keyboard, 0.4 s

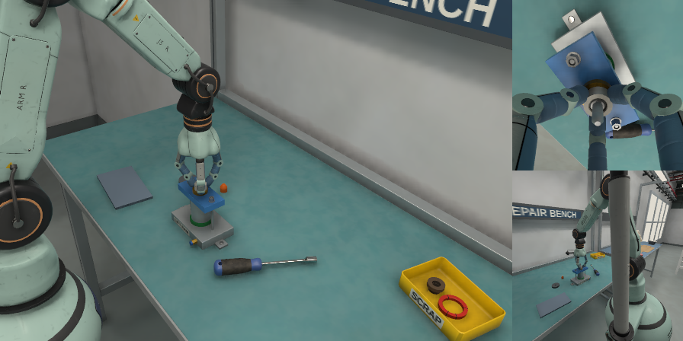R -111 601 849, -1 100 0, 93 1 -36, 22, tips 0 -18 146, 17 10 146, -17 9 146. Base. Camera 1591, 2 55 83, 100 -3 0

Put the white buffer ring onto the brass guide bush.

> z12 thumb 0 -18 5 index 20 12 7 middle -20 12 7
